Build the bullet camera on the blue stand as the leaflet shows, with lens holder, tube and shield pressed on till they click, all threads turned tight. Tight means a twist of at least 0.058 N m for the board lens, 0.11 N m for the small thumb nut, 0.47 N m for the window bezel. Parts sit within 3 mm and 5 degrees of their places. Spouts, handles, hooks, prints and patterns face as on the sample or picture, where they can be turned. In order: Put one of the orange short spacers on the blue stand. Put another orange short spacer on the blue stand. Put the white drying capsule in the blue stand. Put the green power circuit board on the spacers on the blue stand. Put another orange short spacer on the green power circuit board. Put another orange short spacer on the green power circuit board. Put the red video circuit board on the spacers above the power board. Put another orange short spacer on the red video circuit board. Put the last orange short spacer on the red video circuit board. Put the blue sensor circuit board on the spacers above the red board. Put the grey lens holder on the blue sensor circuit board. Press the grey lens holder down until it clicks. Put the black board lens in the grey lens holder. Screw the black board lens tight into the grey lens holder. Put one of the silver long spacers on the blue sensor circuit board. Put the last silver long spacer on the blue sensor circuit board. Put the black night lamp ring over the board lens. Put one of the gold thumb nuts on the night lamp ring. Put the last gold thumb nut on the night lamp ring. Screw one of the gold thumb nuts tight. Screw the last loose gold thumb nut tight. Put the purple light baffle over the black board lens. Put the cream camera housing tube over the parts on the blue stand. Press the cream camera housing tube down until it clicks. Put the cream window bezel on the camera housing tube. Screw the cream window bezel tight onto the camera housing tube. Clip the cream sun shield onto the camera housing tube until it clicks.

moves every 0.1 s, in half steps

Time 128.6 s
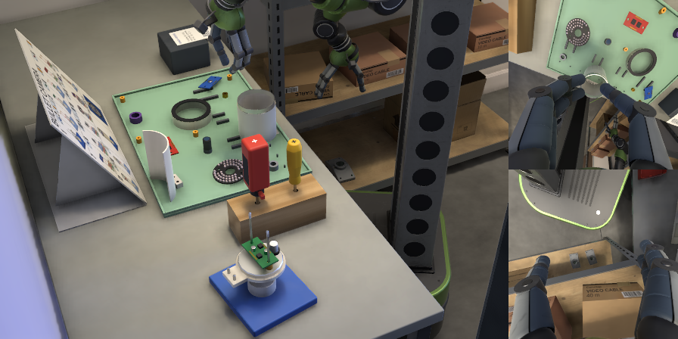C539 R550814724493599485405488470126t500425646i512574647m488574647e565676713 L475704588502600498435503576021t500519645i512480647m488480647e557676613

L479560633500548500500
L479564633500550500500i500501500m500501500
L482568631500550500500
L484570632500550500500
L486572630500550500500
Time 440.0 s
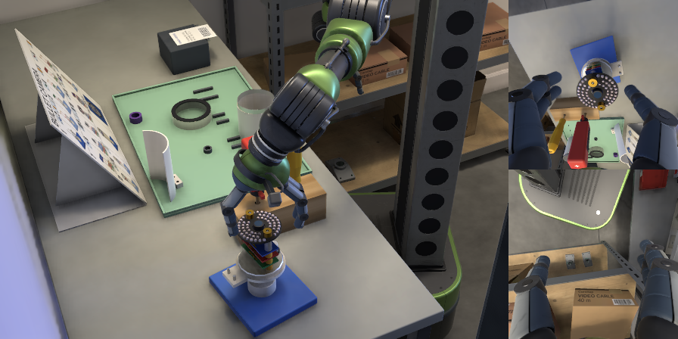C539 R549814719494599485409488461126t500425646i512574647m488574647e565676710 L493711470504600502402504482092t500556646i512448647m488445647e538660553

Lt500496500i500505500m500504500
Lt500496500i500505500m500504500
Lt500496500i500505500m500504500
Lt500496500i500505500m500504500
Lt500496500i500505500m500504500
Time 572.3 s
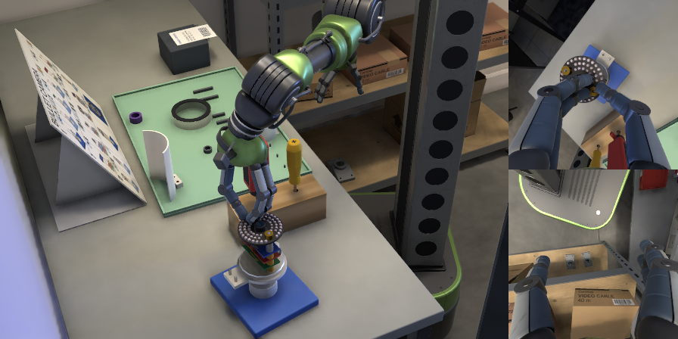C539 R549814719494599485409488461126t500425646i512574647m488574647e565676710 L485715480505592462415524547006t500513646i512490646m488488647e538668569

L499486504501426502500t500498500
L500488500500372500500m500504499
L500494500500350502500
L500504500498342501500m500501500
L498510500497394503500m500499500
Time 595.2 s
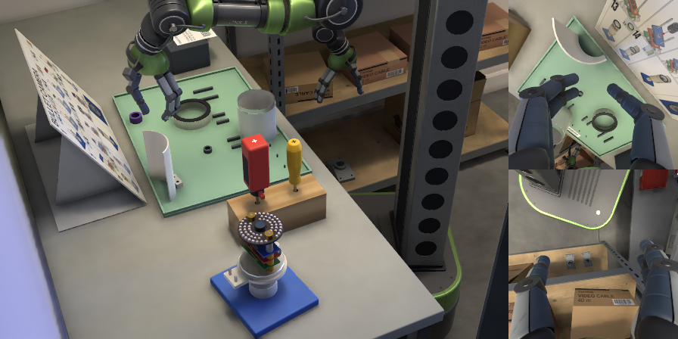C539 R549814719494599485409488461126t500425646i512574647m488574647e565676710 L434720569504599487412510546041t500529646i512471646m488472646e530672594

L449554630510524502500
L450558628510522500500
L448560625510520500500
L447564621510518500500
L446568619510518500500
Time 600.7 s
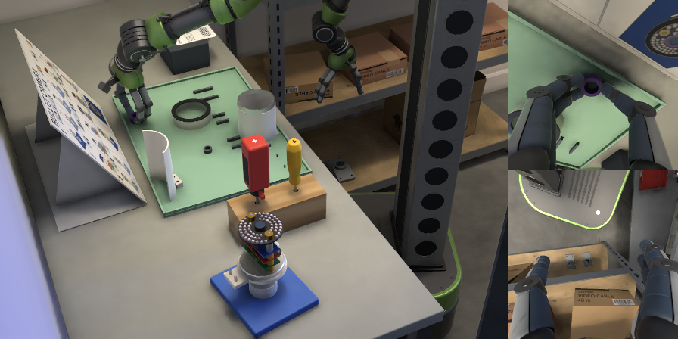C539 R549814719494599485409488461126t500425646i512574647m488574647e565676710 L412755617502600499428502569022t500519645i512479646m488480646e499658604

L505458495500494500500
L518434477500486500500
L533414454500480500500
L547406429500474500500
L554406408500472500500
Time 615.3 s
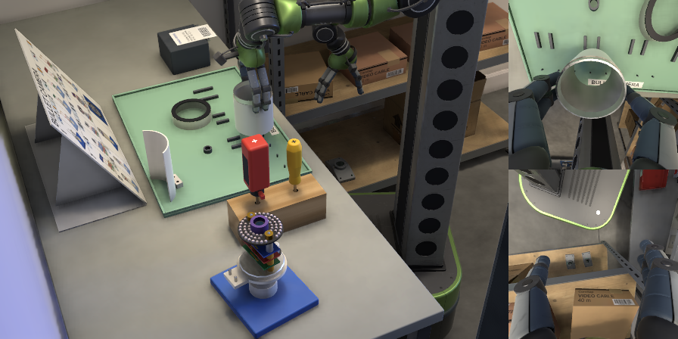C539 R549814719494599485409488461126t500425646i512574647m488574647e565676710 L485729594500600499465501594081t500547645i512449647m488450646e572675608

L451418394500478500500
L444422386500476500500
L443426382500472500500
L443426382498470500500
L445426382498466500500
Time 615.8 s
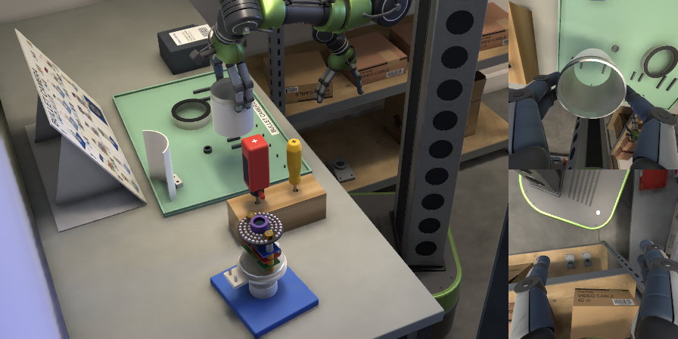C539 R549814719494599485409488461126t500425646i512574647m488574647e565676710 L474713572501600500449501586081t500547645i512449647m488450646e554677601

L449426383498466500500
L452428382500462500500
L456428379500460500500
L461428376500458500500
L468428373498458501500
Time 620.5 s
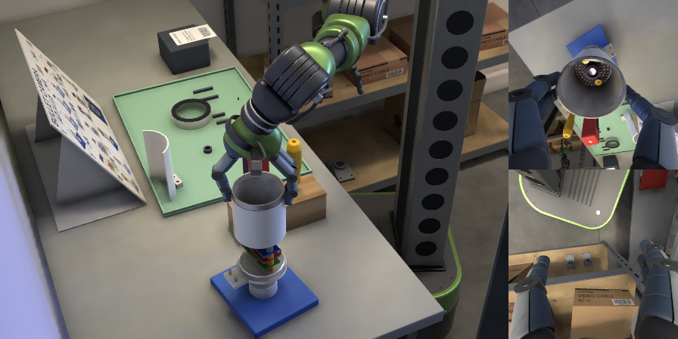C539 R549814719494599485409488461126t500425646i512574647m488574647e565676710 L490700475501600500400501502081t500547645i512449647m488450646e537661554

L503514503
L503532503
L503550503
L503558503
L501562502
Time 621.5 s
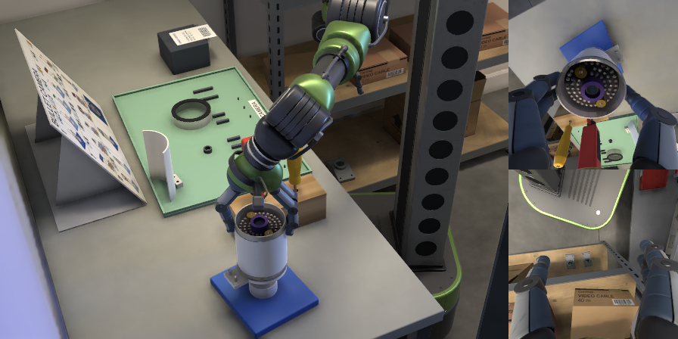C539 R549814719494599485409488461126t500425646i512574647m488574647e565676710 L490718475502600500400502502081t500547645i512449647m488450646e538662555

L501512502
hold
hold
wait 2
L501500502
L501506502
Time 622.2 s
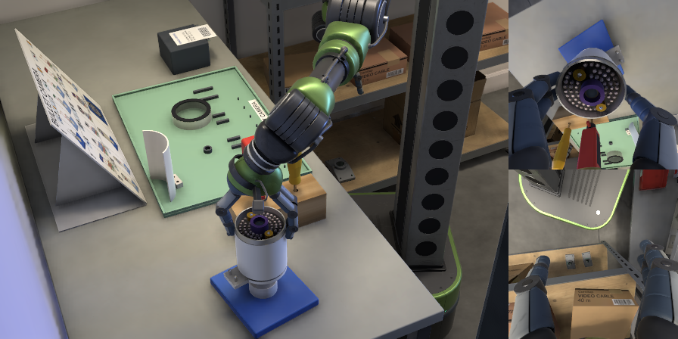C539 R549814719494599485409488461126t500425646i512574647m488574647e565676710 L490720475502600500400502502081t500547645i512449647m488450646e538662556

L501510502
L503514503
L503518503
L503522503
L503524503
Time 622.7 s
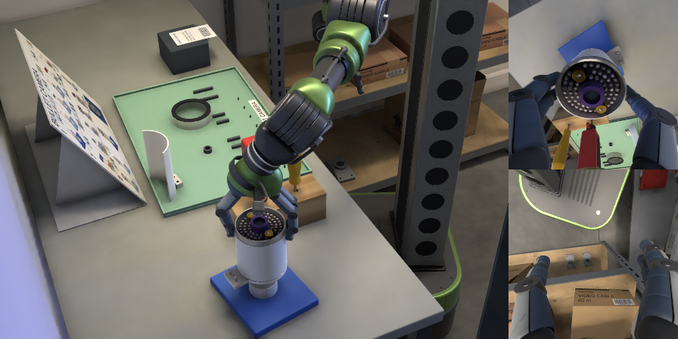C539 R549814719494599485409488461126t500425646i512574647m488574647e565676710 L490721475501600499400501502081t500547645i512449646m488450646e538662555

hold
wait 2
L503514503
L503506503
L503500503
L503496503
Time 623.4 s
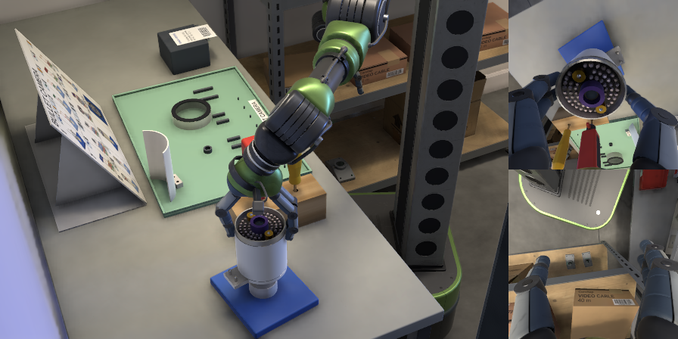C539 R549814719494599485409488461126t500425646i512574647m488574647e565676710 L490721475502600499400502502081t500547645i512449646m488450646e538662555

L503494503
L503492503
hold
hold
hold
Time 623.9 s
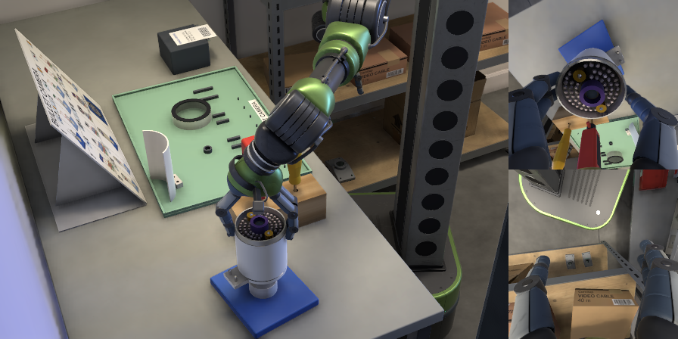C539 R549814719494599485409488461126t500425646i512574647m488574647e565676710 L490720475502600500400502502081t500547645i512449646m488450646e538662555

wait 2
L501490502
L501482502
L501478502
L501478502
L501484502
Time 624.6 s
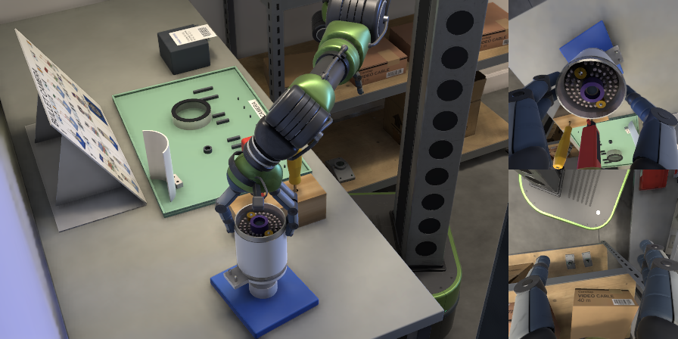C539 R549814719494599485409488461126t500425646i512574647m488574647e565676710 L490718475502600500400502502081t500547645i512449646m488450646e538662555

L501488502
hold
hold
hold
L503504503
L503510503
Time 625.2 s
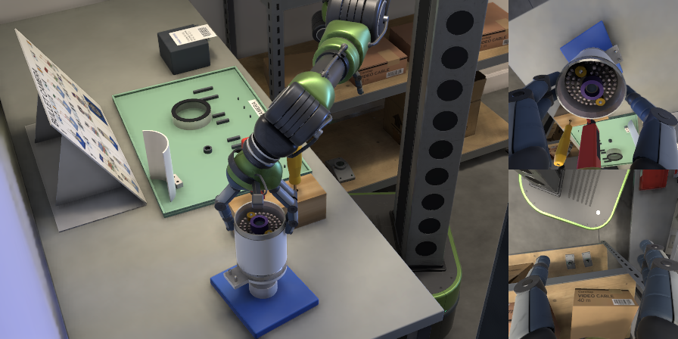C539 R549814719494599485409488461126t500425646i512574647m488574647e565676710 L490717475502600500400502502081t500547645i512449646m488450646e538662555

L503514503
L501514502
L501510502
L501508502
hold
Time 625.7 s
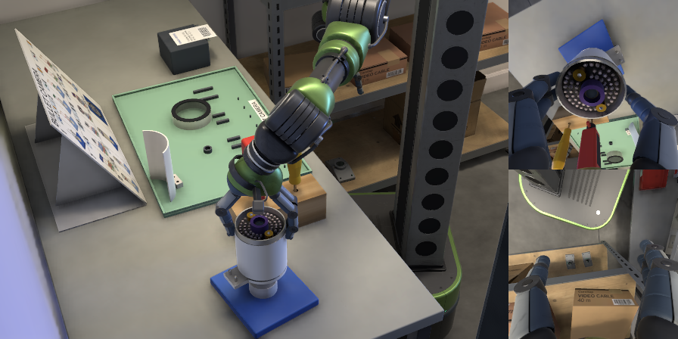C539 R549814719494599485409488461126t500425646i512574647m488574647e565676710 L490720475502600500400502502081t500547645i512449646m488450646e538662555

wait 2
L501502502
L501506502
L503510503
L503514503
L503520503
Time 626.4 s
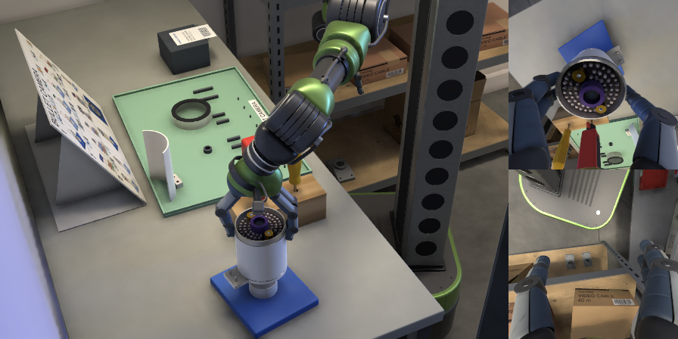C539 R549814719494599485409488461126t500425646i512574647m488574647e565676710 L490721475502600499400502502081t500547645i512449646m488450646e538662555

L503522503
L503522503
hold
hold
L503512503
L503504503
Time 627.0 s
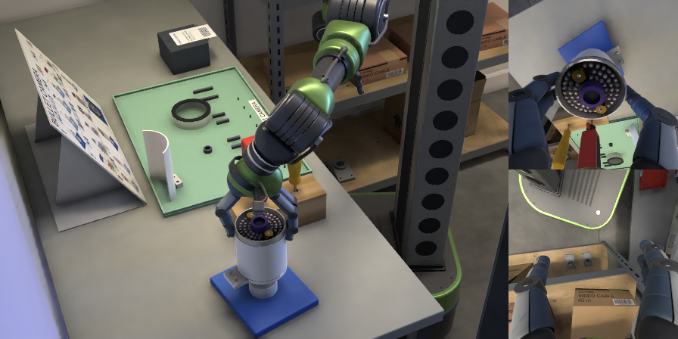C539 R549814719494599485409488461126t500425646i512574647m488574647e565676710 L490721475502600499400502502081t500547645i512449646m488450646e538662555

L503500503
L503498503
L503498503
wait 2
L501500502t500464493i500530497m500529497
L501504502t500463492i500531497m500530497
L501508502
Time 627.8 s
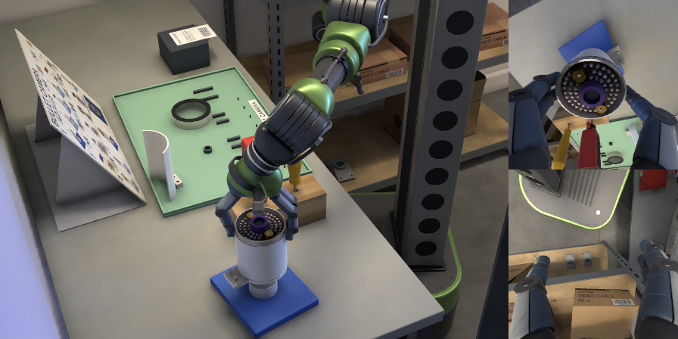C539 R549814719494599485409488461126t500425646i512574647m488574647e565676710 L490721475502600500400502502081t500547645i512449646m488450646e538662555

L503514503t500463492
L503518503
L503522503
L503526503
L503530503
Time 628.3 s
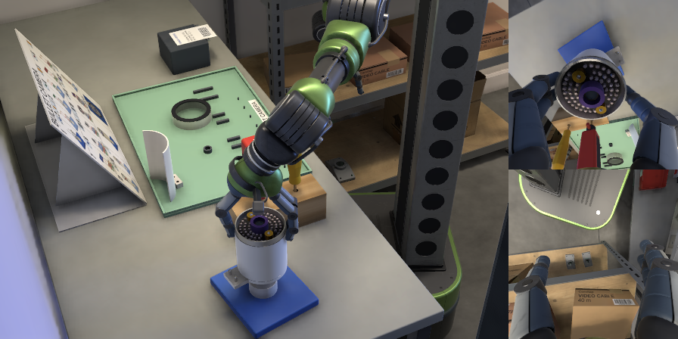C539 R549814719494599484409488461126t500425646i512574647m488574647e565676710 L490721475501600499400501502081t500547644i512449646m488449646e538662555

hold
hold
hold
L503520503
L503512505
L503506503
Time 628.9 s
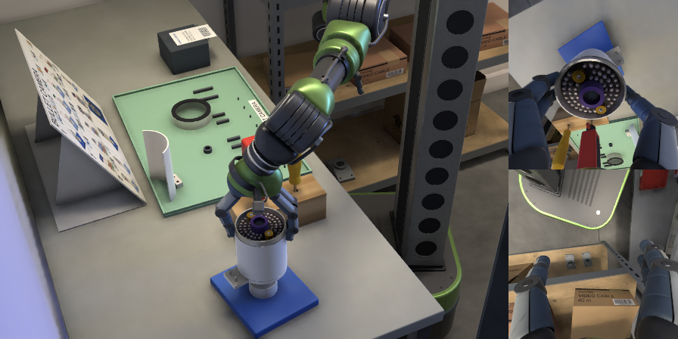C539 R549814719494599485409488461126t500425646i512574647m488574647e565676710 L490721475501600499400501502081t500546644i512448646m488449646e538662555

L503502503
L503500503
L503498503
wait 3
L503498503
L503496503
L503494503
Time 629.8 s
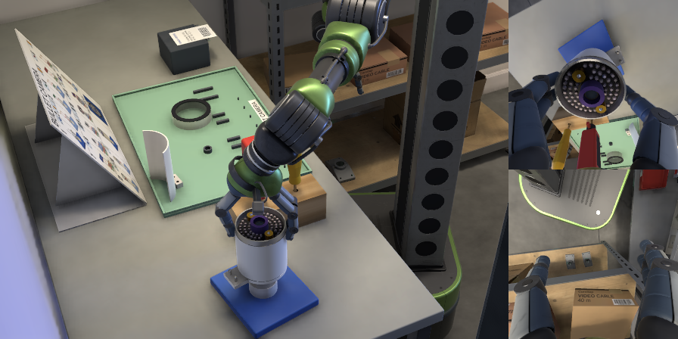C539 R549814719494599485409488461126t500425646i512574647m488574647e565676710 L490721475502600500400502502081t500546644i512448646m488449646e538662555

hold
hold
hold
L501494502
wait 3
L503480503500504500500
L503466503500508500500t500466494i500529498m500529498
L503456503500512500500t500468495i500528498m500528498
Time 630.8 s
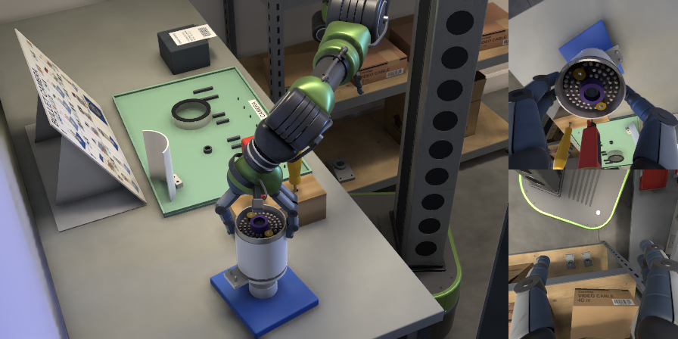C539 R549814719494599485409488461126t500425646i512574647m488574647e565676710 L490719475501600500400501504081t500546644i512448646m488449646e538662555

L501456502500512500500t500469495m500527498
L501468502i500527498m500526498
L501480502t500470495
hold
hold
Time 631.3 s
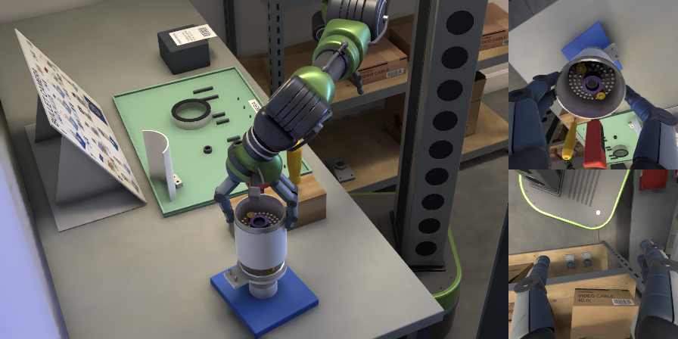C539 R549814719494599485409488461126t500425646i512574647m488574647e565676710 L490713475501600500400501509081t500547644i512448646m488449646e538661554

hold
L501508502t500471496i500526499m500525499
L501522502
L501528502
L501526502i500526498
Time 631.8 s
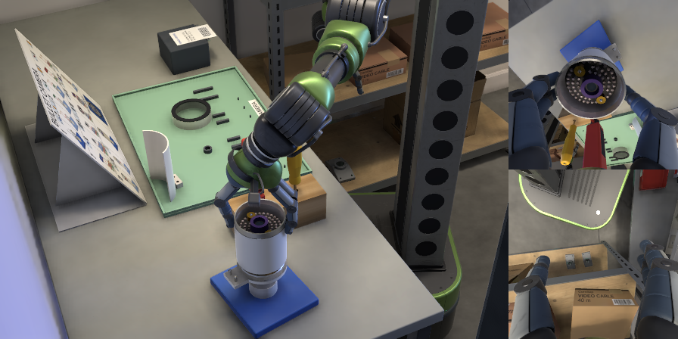C539 R549814719494599485409488461126t500425646i512574647m488574647e565676710 L490717475502600500400502509081t500547644i512448647m488449646e538661554

L501520502
L503516503
L503510503
L503508503t500478498i500519500m500519500
Lt500492500i500507500m500506500
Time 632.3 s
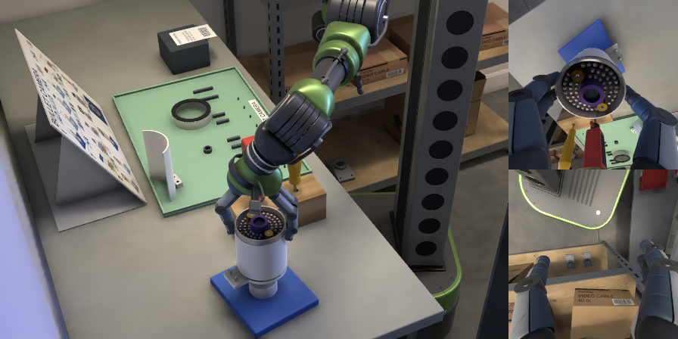C539 R549814719494599485409488461126t500425646i512574647m488574647e565676710 L490720475502600500400502509082t500547645i512448647m488449647e538661554

Lt500501500i500499500m500499500
Lt500502500i500498500m500498500
Lt500503500i500497500m500497500
Lt500503500i500496500m500496500
Lt500512500i500492500m500492500
Lt500509500i500495500m500495500
Lt500506501i500499500m500499500
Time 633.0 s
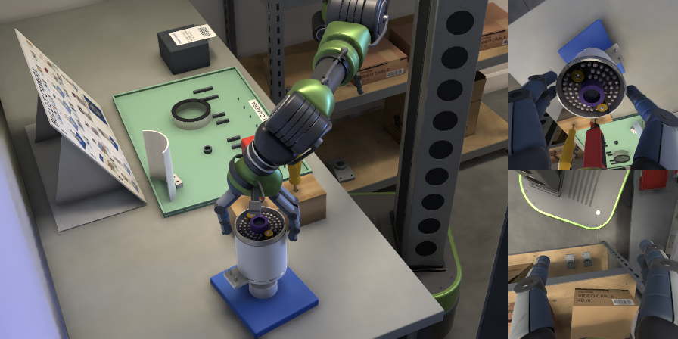C539 R549814719494599485409488461126t500425646i512574647m488574647e565676710 L490720475501600500400502509101t500558645i512440647m488441647e538661554

Li500502500
Lm500501500
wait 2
L503486503
L504476501
L504468501
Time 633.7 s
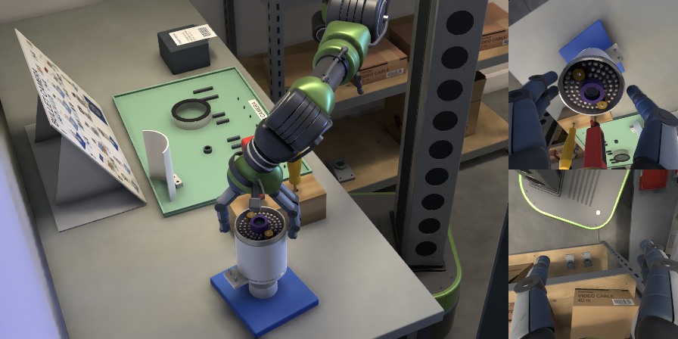C539 R549814719494599485409488461126t500425646i512574647m488574647e565676710 L490718475501600500400501509101t500559646i512442647m488442647e538661554

L504466501t500496500i500504500m500504500
L504466501t500488500i500512500m500512500
L504472501i500512500m500512500
L504480501t500499500i500501500m500501500
Lt500490500i500508500m500508500
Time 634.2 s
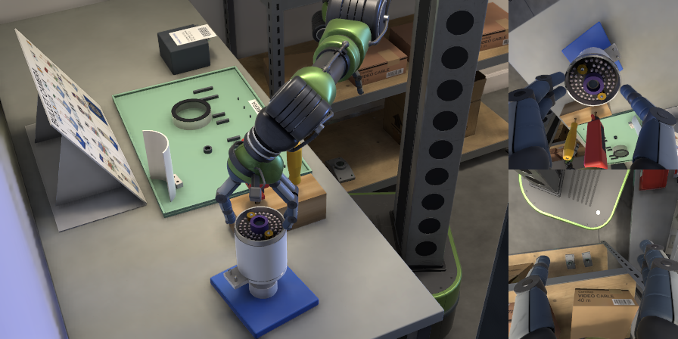C539 R549814719494599485409488461126t500425646i512574647m488574647e565676710 L490713475501600500400501509083t500551646i512451647m488451647e538661554

L501494502t500497500i500504500m500504500
Lt500490500i500508500m500508500
Lt500478496i500518498m500518498
Lt500501500i500499500m500499500
L501500502t500507500
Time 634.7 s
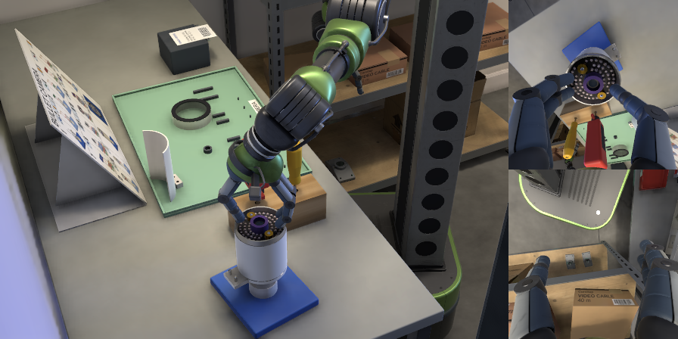C539 R549814719494599485409488461126t500425646i512574647m488574647e565676710 L490713475502600500400502509057t500537645i512462646m488462646e538661554

L501504502
L501510502i500496500m500496500
L503512503
L503512503
L503516503
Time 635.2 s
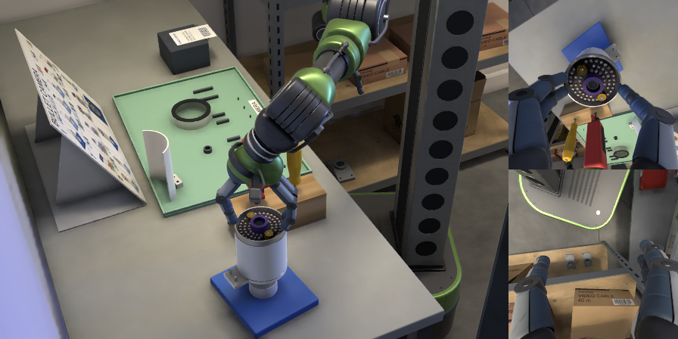C539 R549814719494599485409488461126t500425646i512574647m488574647e565676710 L490714475502600499400502509074t500546645i512455646m488455646e538661554

L501520502
L501524502
L501524502
Lt500498500
hold
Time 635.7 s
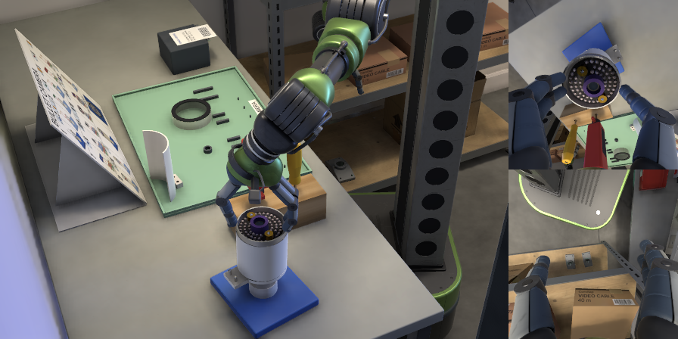C539 R549814719494599485409488461126t500425646i512574647m488574647e565676710 L490715475503600499400503509077t500547645i512453645m488453646e537661554

Lt500495500i500505501m500505501
Lt500491500i500508501m500508501
L501520502503502505500t500489500i500510501m500510501
Lt500491500i500509501m500508501
Lt500493500i500508501
L503520503503500505500t500495500i500507501m500506501
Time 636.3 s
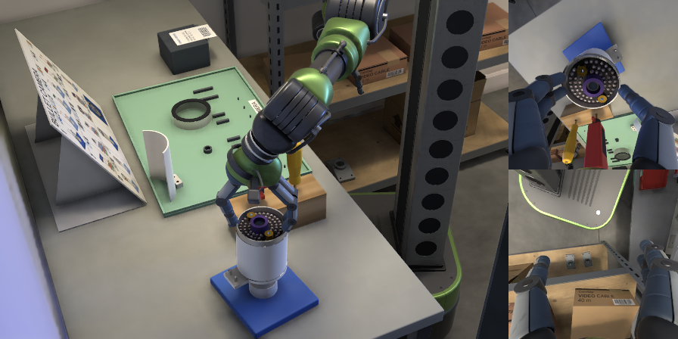C539 R549814719494599485409488461126t500425646i512574647m488574647e565676710 L490715475504600499401504509075t500546645i512453645m488454646e537661553

Lt500496500i500506501m500505501
Li500505501
Lt500497500m500504501
L501510504t500496500
L501502504
L501492502t500495500i500506501m500505501
L501486502
L501486502t500495500m500505500
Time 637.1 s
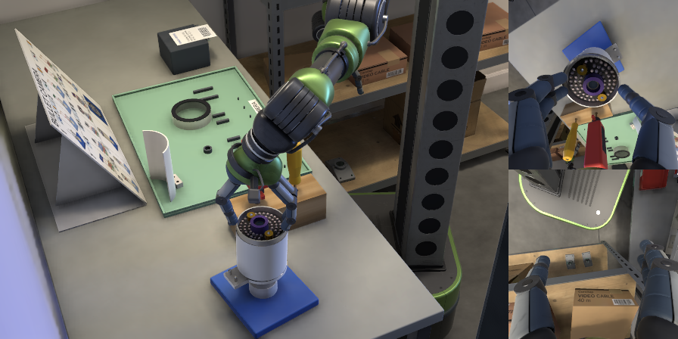C539 R549814719494599485409488461126t500425646i512574647m488574647e565676710 L490714475503600500400503510073t500546645i512455646m488455647e537661554

hold
Li500503500
Lt500499500
Lt500504500i500497500m500497500
hold
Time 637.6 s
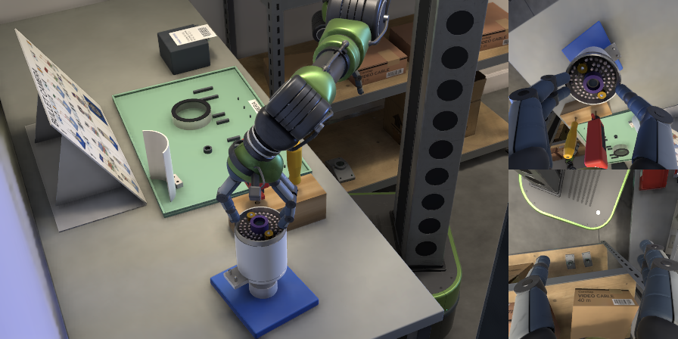C539 R549814719494599485409488461126t500425646i512574647m488574647e565676710 L490713475501600500400501509068t500543645i512458647m488458646e538661554

L502498500
hold
hold
L501498502500492500500
L501498502500478500500
L501498502500470502500
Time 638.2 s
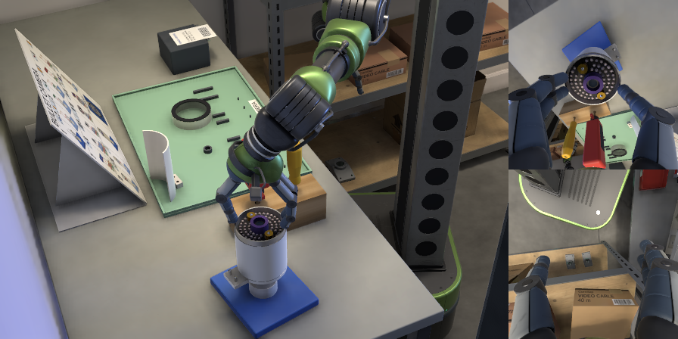C539 R549814719494599485409488461126t500425646i512574647m488574647e565676710 L490713475502600500400502506072t500545645i512456646m488456646e538661554

L503498503500464502500t500501500i500498500m500499500
L503498503500472502500t500510500i500490500m500490500
Lt500514500i500486500m500486500
hold
Lt500506500m500494500
